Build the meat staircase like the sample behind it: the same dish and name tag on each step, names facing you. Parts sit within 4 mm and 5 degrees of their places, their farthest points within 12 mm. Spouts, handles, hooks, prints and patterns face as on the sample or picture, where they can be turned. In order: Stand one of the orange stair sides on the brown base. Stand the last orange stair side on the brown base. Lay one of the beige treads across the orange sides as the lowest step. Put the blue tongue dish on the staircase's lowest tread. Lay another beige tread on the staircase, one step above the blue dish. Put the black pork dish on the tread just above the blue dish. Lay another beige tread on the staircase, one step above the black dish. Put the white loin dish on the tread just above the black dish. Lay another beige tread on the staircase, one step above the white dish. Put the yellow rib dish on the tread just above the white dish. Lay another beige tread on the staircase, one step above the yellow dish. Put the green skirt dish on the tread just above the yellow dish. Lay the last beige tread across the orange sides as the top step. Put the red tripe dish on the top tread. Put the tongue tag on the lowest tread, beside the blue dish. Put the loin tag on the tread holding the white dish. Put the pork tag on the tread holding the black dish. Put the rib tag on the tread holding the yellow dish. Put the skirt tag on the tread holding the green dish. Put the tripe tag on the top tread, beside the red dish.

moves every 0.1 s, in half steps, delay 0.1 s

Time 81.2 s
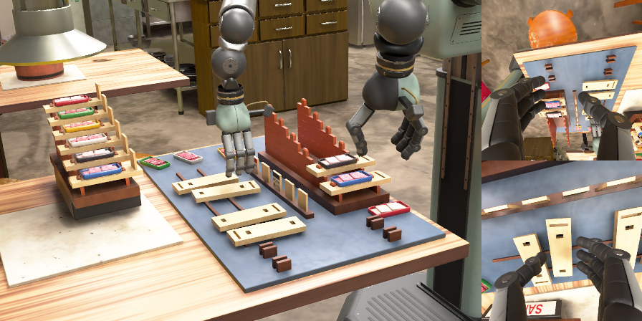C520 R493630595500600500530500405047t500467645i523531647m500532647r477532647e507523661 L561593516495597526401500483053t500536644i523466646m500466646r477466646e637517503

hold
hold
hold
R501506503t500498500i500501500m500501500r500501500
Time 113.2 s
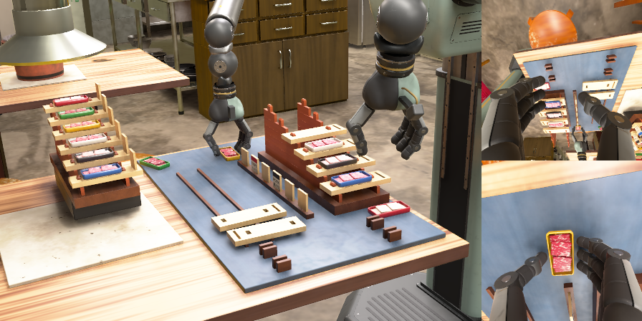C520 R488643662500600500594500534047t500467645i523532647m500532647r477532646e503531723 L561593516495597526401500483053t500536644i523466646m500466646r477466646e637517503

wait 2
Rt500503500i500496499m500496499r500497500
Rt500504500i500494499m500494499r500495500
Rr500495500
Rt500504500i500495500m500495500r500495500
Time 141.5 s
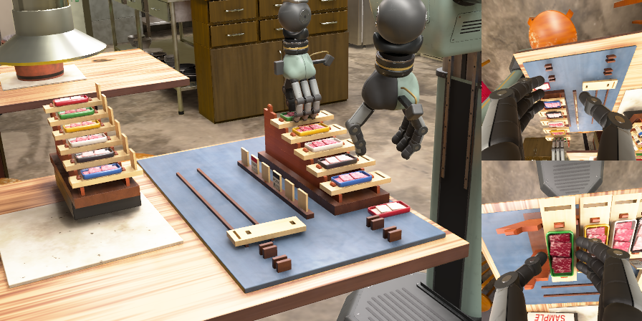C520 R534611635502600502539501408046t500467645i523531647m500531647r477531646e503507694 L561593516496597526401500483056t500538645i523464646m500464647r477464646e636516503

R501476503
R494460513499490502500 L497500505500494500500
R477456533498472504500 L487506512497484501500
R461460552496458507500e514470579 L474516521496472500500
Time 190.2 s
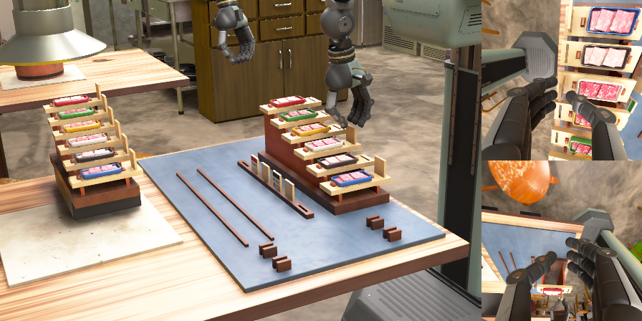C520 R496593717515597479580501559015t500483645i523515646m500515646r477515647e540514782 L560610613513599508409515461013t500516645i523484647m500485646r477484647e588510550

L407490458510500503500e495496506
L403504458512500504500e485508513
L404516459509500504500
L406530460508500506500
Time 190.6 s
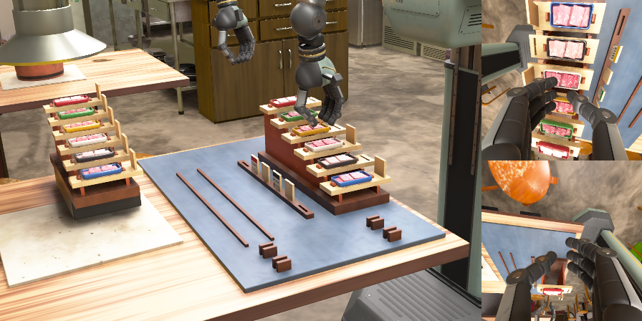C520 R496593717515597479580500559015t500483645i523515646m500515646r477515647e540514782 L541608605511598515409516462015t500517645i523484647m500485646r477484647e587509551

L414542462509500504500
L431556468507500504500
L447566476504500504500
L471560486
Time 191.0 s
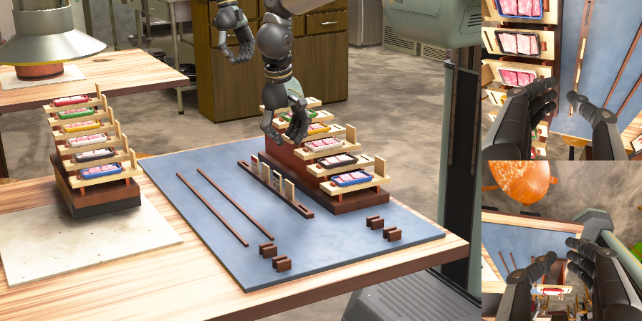C520 R496593717515597479580500559015t500483645i523515646m500515646r477515647e540514782 L522617597509597521408516464015t500517645i523484647m500485646r477484647e580516557

L490544493
L500524500
hold
hold
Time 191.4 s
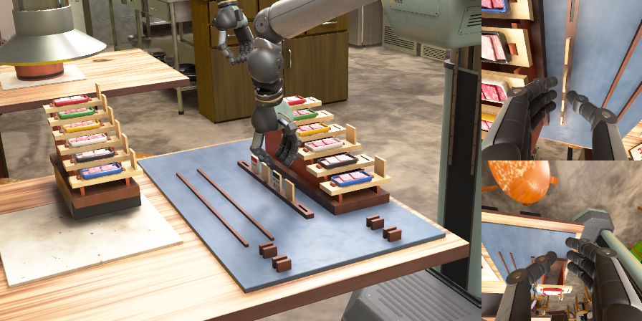C520 R496593717515597479580500559015t500483645i523515646m500515646r477515647e540514782 L518627595508597521408516464015t500517645i523484647m500485646r477484647e577523559

hold
L503506499502498501500
L503514499
L503524499
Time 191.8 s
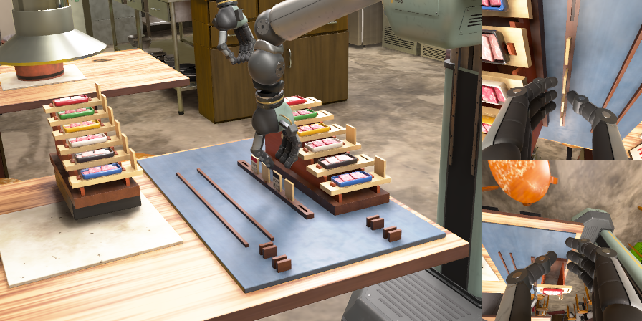C520 R496593717515597479580500559015t500483645i523515646m500515646r477515647e540514782 L518628595507597522408515463015t500517645i523484647m500485646r477484647e577523559

L501530498
L503530499
L503526499
L503518499
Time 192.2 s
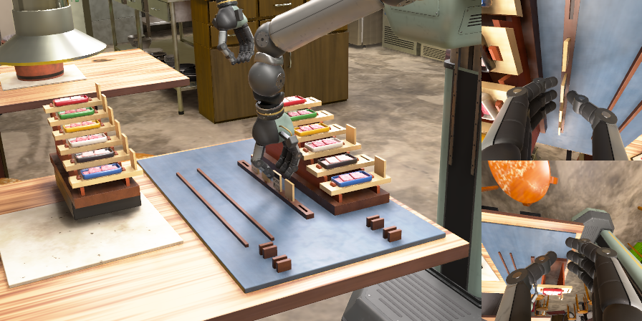C520 R496593717515597479580500559015t500483645i523515646m500515646r477515647e540514782 L518634595507597522408515463015t500517645i523484647m500485646r477484647e576527559

L503512499
hold
hold
L502498501
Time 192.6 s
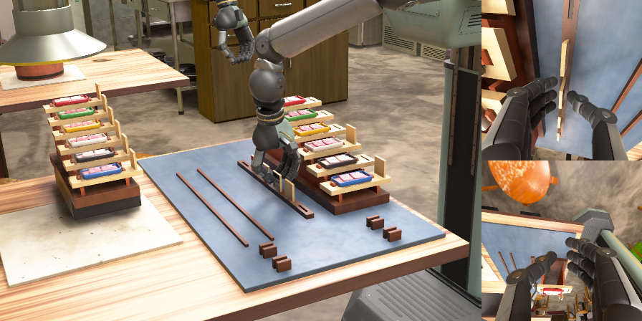C520 R496593717515597479580500559015t500483645i523515646m500515646r477515647e540514782 L518637595507597522408515463015t500517645i523484647m500485646r477484647e576529560

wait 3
Lt500493500m500509499
hold
Lt500493500
hold
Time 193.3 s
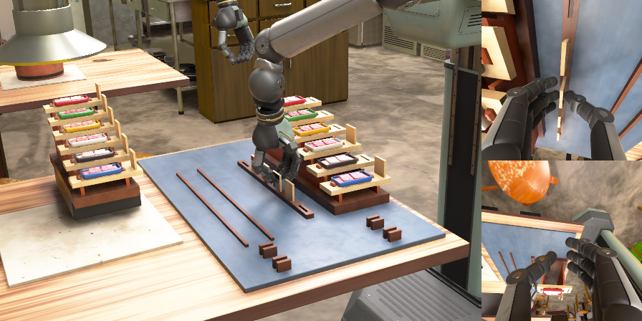C520 R496593717515597479580500559015t500483645i523515646m500515646r477515647e540514782 L518637595507597522408515463004t500513645i523484647m500491646r477484647e576529560

Lt500496499m500504499
Lt500495499m500506499
Lt500494498m500508498
Lt500493498m500510497
Lt500493497m500511495
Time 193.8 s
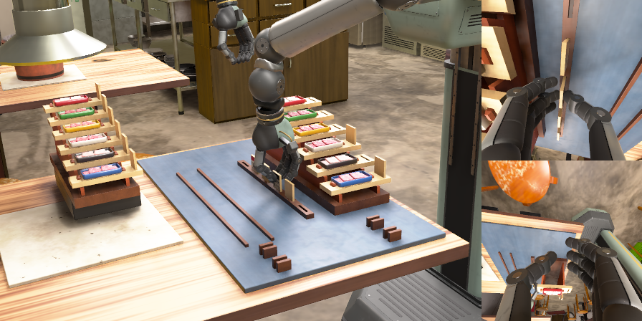C520 R496593717515597479580500559015t500483645i523515646m500515646r477515647e540514782 L518637595507597522408515463000t500510646i523484647m500492647r477484647e576529560

Lt500493496m500511494
hold
hold
hold
hold
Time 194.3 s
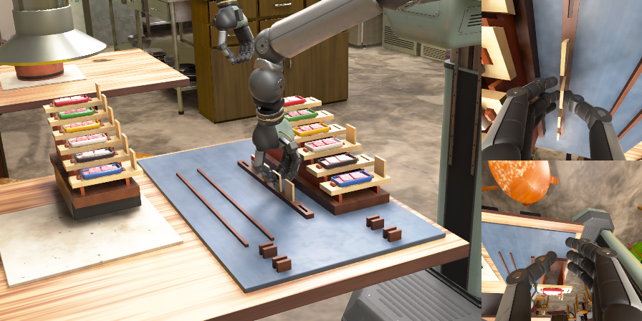C520 R496593717515597479580500559015t500483645i523515646m500515646r477515647e540514782 L518637595507597522408515463000t500510645i523484647m500493646r477484647e576529560

L503480499
L505460498500502500500
L510434498500510500500e504454500
L515418501500520500500e504442504
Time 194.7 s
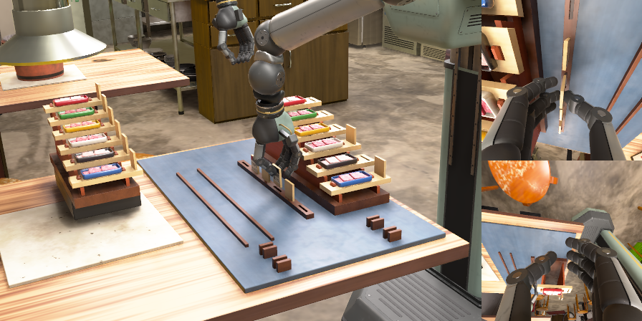C520 R496593717515597479580500559015t500483645i523515646m500515646r477515647e540514782 L518631595508597522408515464000t500510645i523484647m500493646r477484647e577527559

L521412502500538500500e504434511
L531418504500556500500e503434517
L538430505500566500500e502434523
L542448505500572500500
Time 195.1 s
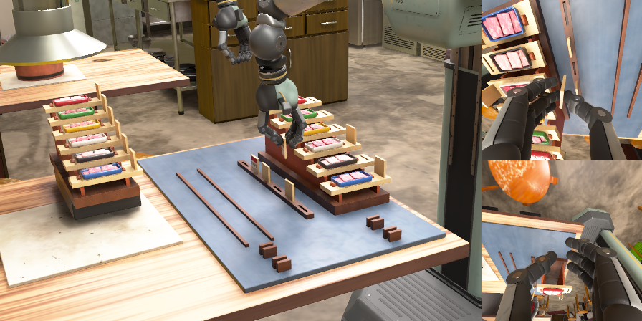C520 R496593717515597479580500559015t500483645i523515646m500515646r477515647e540514782 L523613596514597518401515496000t500510645i523484647m500493646r477484647e579512560

L541462507500574500500
L541468507500574500500
L544476506500574500500
L546482507502574501500e503476513
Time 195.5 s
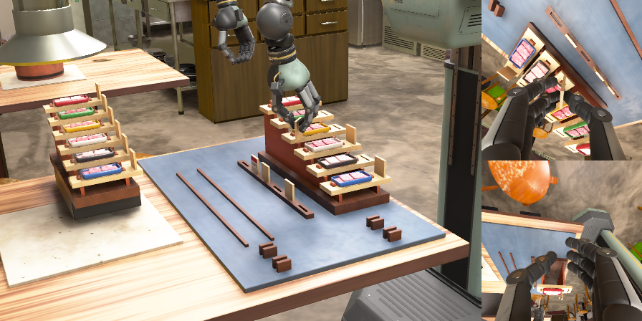C520 R496593717515597479580500559015t500483645i523515646m500515646r477515647e540514782 L532605597521597508414514548000t500510645i523484647m500493646r477484647e580500565

L546486507502576501500e504480509
L545490504500574500500
L545494504500574500500
L546496507500576500500
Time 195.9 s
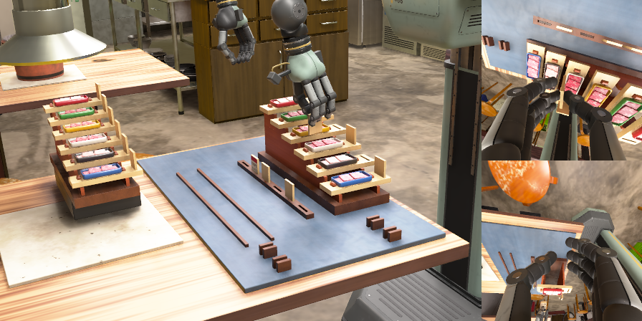C520 R496593717515597479580500559015t500483645i523515646m500515646r477515647e540514782 L541603598522598497453514587000t500510645i523484647m500493646r477484647e581494567

L547498505500576500500
L547502504502576501500
L547506504503574499500e509490496
L547508504501574498500e505502489
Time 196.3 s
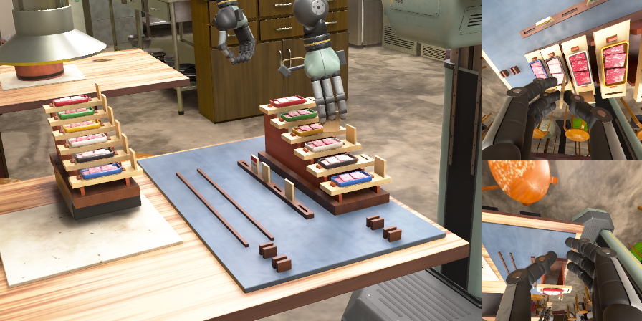C520 R496593717515597479580500559015t500483645i523515646m500515646r477515647e540514782 L551603600516598486507513599000t500510645i523484647m500493646r477484647e584488569

L546512503500574500500e507496495
L546514503502574501500e508490502
L546518503501574498500
L546524503501572498500
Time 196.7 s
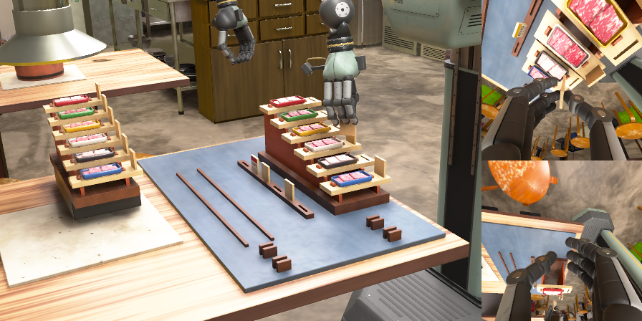C520 R496593717515597479580500559015t500483645i523515646m500515646r477515647e540514782 L560606600507598480559512580000t500510645i523484647m500493646r477484647e586486568

L542532501500568500500
L538538499500562500500
L527538500501542498500e484534487
L515536501501524498500e483546480
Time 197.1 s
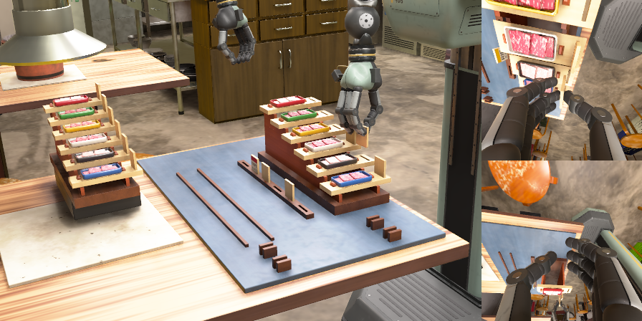C520 R496593717515597479580501559015t500483645i523515646m500515646r477515647e540514782 L568614601498598479590511541000t500510645i523484647m500493646r477484647e584490567

L507522499e489534486
hold
hold
hold
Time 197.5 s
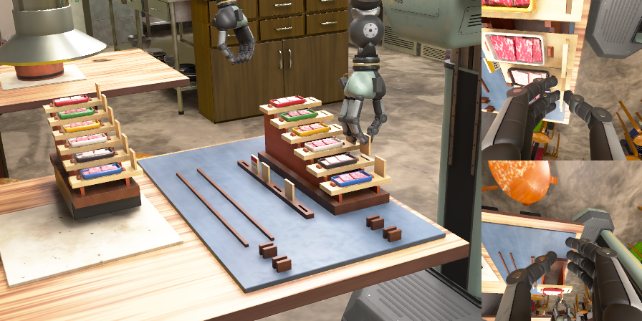C520 R496593717515597479580500559015t500483645i523515646m500515646r477515647e540514782 L569617601497598479592511538000t500510645i523484647m500493646r477484647e582494565

hold
L501502498503500504500
L501506498
L503508499505498503500
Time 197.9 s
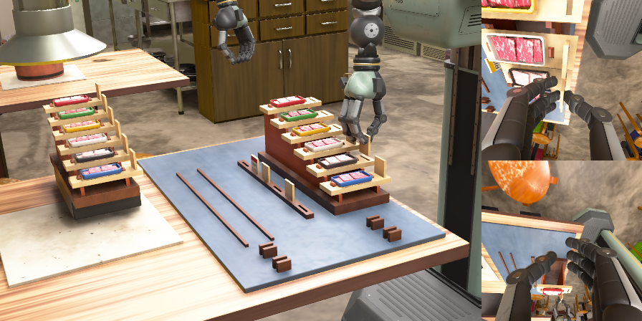C520 R496593717515597479580500559015t500483645i523515646m500515646r477515647e540514782 L569618601496598480592512538000t500510645i523484647m500493646r477484647e583494565

L503508499505498503500
L503508499
L503510499
L502510501
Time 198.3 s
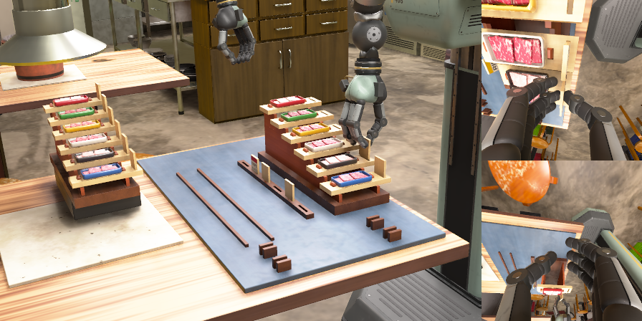C520 R496593717515597479580500559015t500483645i523515646m500515646r477515647e540514782 L569620601495598483591512539000t500510645i523484647m500493646r477484647e583496562

L502510501e495520493
L503498499e501500498
hold
hold
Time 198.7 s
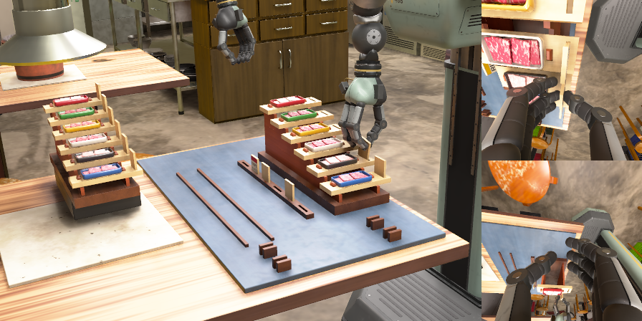C520 R496593717515597479580500559015t500483645i523515646m500515646r477515647e540514782 L569620601495598483591512539000t500510645i523484647m500493646r477484647e583498562

hold
hold
hold
L503494499
L503490499
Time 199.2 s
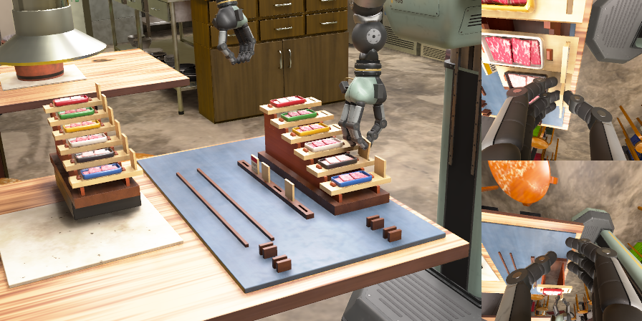C520 R496593717515597479580500559015t500483645i523515646m500515646r477515647e540514782 L569620601495598483591512539000t500510645i523484647m500493646r477484647e583497562

L503492499
hold
hold
L500498500495500497500
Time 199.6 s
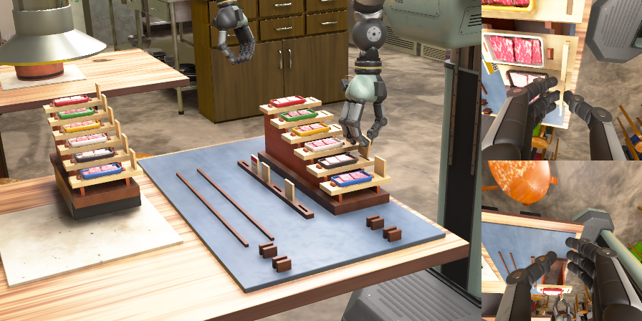C520 R496593717515597479580500559015t500483645i523515646m500515646r477515647e540514782 L569619601495598483591512539000t500510645i523484647m500493646r477484647e584496562

L501498503489500495500
L501498503487500494500
L501498503487500496500
L502498501487500496500
